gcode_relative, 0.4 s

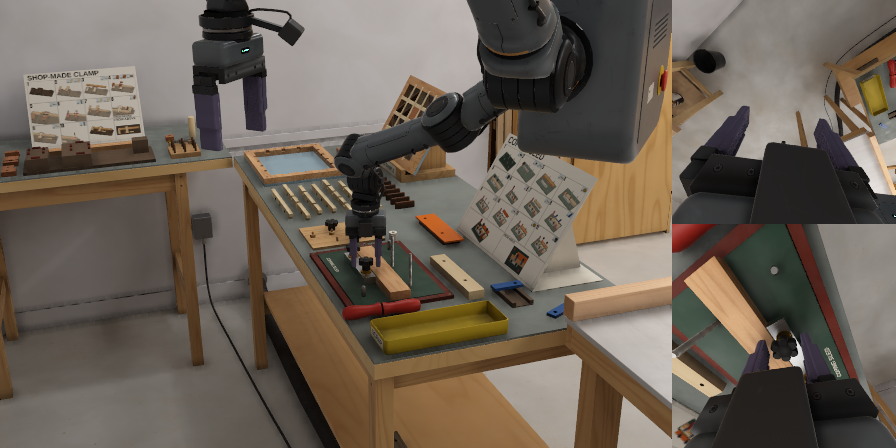R 555 -302 62, 0 0 -100, 90 43 0, 47. L 371 466 593, 0 0 -100, 0 -100 0, 94. Base. Camera -260 1364 883, 44 -82 -36, -89 -46 -2

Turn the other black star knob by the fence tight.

T1 G91 G1 X-0.1 Y-0.3 Z0.7 A-0.1 B-0.1 C35.3 S46.6
